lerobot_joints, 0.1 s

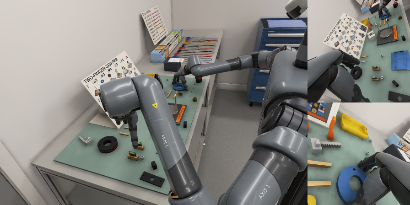R joints 23 67 -34 106 32 -69 68, 608 -380 24, 2 -2 -100, 90 -44 2, 96, tips 17 -13 122, 29 106 123, 6 107 125, -18 107 121. L joints 18 63 19 123 91 -98 -7, 482 318 254, 0 -1 -100, -70 71 0, 96, tips 17 13 122, 29 -106 123, 6 -107 125, -18 -107 121. Torso joints 627. Base. Camera 166 668 660, 45 -70 -55, -87 -48 -9
{"right_j1.pos": 22.8, "right_j2.pos": 67.3, "right_j3.pos": -34.2, "right_j4.pos": 106.3, "right_j5.pos": 32.4, "right_j6.pos": -68.7, "right_j7.pos": 68.3, "right_grip.pos": 100, "right_thumb_x.pos": 16.8, "right_thumb_y.pos": -12.8, "right_thumb_z.pos": 121.9, "right_index_x.pos": 29.1, "right_index_y.pos": 106.0, "right_index_z.pos": 123.5, "right_middle_x.pos": 5.6, "right_middle_y.pos": 107.0, "right_middle_z.pos": 124.6, "right_ring_x.pos": -18.0, "right_ring_y.pos": 106.8, "right_ring_z.pos": 121.1, "left_j1.pos": 18.4, "left_j2.pos": 62.8, "left_j3.pos": 18.7, "left_j4.pos": 122.5, "left_j5.pos": 91.4, "left_j6.pos": -97.5, "left_j7.pos": -6.7, "left_grip.pos": 100, "left_thumb_x.pos": 16.9, "left_thumb_y.pos": 12.7, "left_thumb_z.pos": 122.0, "left_index_x.pos": 29.1, "left_index_y.pos": -106.0, "left_index_z.pos": 123.5, "left_middle_x.pos": 5.6, "left_middle_y.pos": -106.9, "left_middle_z.pos": 124.6, "left_ring_x.pos": -18.0, "left_ring_y.pos": -107.0, "left_ring_z.pos": 121.0, "t1.pos": 626.6, "forward.pos": 0.0, "left.pos": 0.0, "turn_left.pos": 0.0}

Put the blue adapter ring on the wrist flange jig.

{"right_j1.pos": 22.8, "right_j2.pos": 67.3, "right_j3.pos": -34.2, "right_j4.pos": 106.2, "right_j5.pos": 32.4, "right_j6.pos": -68.6, "right_j7.pos": 68.3, "right_grip.pos": 100, "right_thumb_x.pos": 16.8, "right_thumb_y.pos": -9.8, "right_thumb_z.pos": 122.9, "right_index_x.pos": 29.1, "right_index_y.pos": 103.0, "right_index_z.pos": 124.5, "right_middle_x.pos": 5.6, "right_middle_y.pos": 103.0, "right_middle_z.pos": 124.6, "right_ring_x.pos": -18.0, "right_ring_y.pos": 102.8, "right_ring_z.pos": 121.1, "left_j1.pos": 18.4, "left_j2.pos": 62.8, "left_j3.pos": 18.7, "left_j4.pos": 122.5, "left_j5.pos": 91.4, "left_j6.pos": -97.5, "left_j7.pos": -6.7, "left_grip.pos": 100, "left_thumb_x.pos": 16.9, "left_thumb_y.pos": 12.6, "left_thumb_z.pos": 122.0, "left_index_x.pos": 29.1, "left_index_y.pos": -106.0, "left_index_z.pos": 123.5, "left_middle_x.pos": 5.6, "left_middle_y.pos": -106.9, "left_middle_z.pos": 124.6, "left_ring_x.pos": -18.0, "left_ring_y.pos": -107.0, "left_ring_z.pos": 121.0, "t1.pos": 626.6, "forward.pos": 0.0, "left.pos": 0.0, "turn_left.pos": 0.0}
